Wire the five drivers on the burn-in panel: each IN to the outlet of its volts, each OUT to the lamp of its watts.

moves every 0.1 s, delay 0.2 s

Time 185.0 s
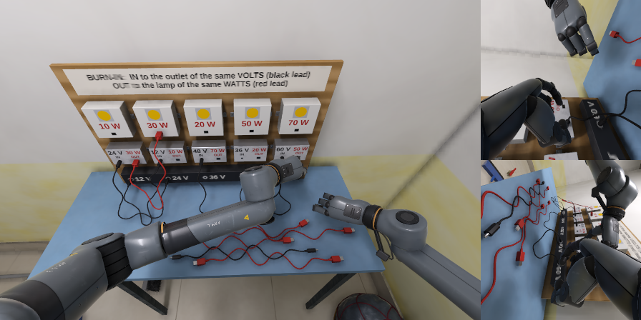C546 R573648339497571571403480516016t517524607i526569609m506544575r487541567e619589223 L537628360501567575403519485017t518476608i526431609m506456574r487459566e433608283

hold
L500502502
L501501502
R500500500
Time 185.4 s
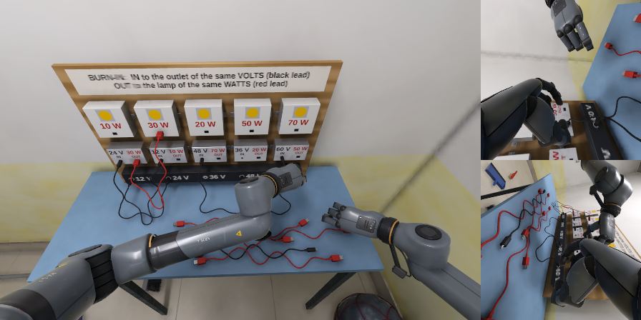C546 R575646333497571571403480516016t517524607i526569609m506544575r487541567e619587217 L535627354501567575403519484016t518476608i526431609m506456575r487459566e430609280

hold
R499498497
R499499497 L500499499
hold
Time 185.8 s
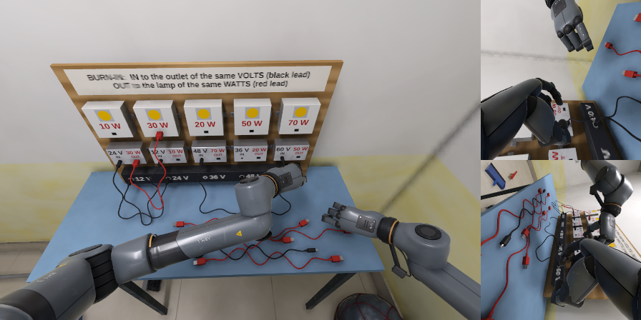C546 R575646333497571571403480516016t517524607i526569609m506544575r487541567e619587217 L535627354501567575403519484016t518476608i526431609m506456575r487459566e430609281

L500500500
R500499500
hold
hold
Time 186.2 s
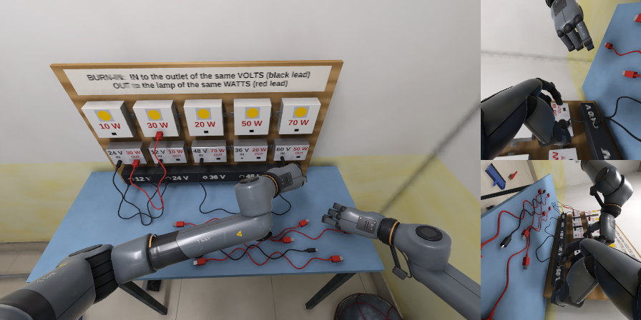C546 R575646332497571571403480516016t517524607i526569609m506544575r487541567e619587216 L535627353501567574403519484016t518476608i526431609m506456575r487459566e430609280

Lt499502504i500496506
Lt499511512i501485514
Lt499524515i502472515
Lt500529510i502470508
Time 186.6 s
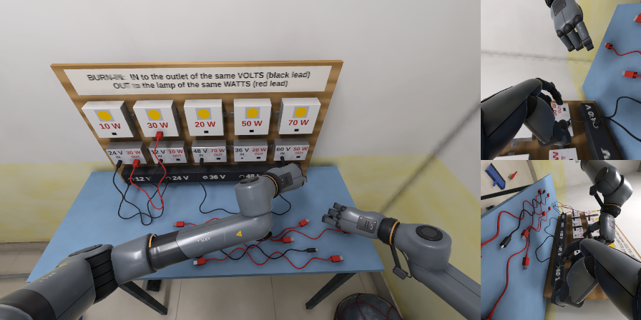C546 R575646332497571571403480516016t517524607i526569609m506544575r487541567e619587216 L535627353501567574403519484023t517480613i526425616m506456575r487459566e430609280

Lt501525502
hold
hold
Li500499500
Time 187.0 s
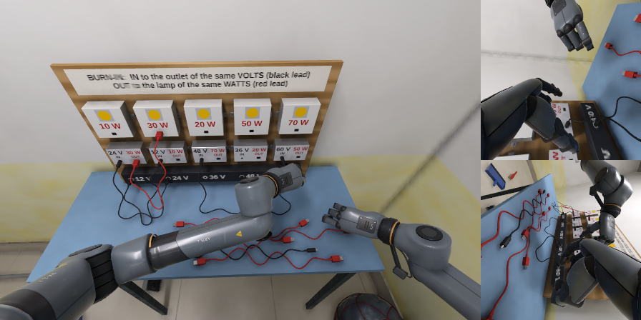C546 R575646332497571571403480516016t517524607i526569609m506544575r487541567e619587217 L535627353501567575403519484068t517511622i529396624m506456575r487459566e430609280

hold
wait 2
Rt500499501i500501502
Rt500494508i501509510
Rt500481515i502522515
